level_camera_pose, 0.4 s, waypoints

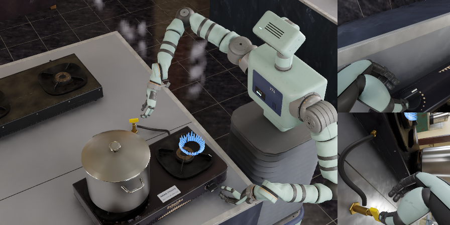R -98 1402 1477, -54 84 -2, 12 6 -99, 30, tips 13 18 104, 18 61 105, 4 61 105. L 234 1464 1086, -88 0 47, 1 -100 1, 30, tips 13 -18 105, 18 -60 105, 3 -61 106. Camera 1524, 1 69 73, 100 -1 0
R476851619446584498512506401030t500500500i500500500m500500500 L558866521412500547501400501030t500500500i500500500m500500500

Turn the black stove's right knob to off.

R476851619445584498512506401031 L553866525412500547501400501026t500497500i500504500m500505500
